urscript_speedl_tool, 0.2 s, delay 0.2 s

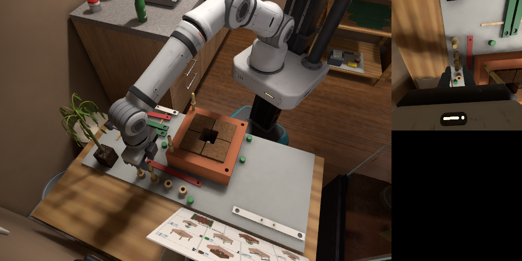R -159 628 323, 1 100 0, 37 0 93, 28. Camera 797, -1 82 57, 100 1 0

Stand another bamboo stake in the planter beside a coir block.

speedl(in_tool([-0.002, 0.003, 0.030, 0.03, 0.02, 0.00]), a=5)
rq_move(190)
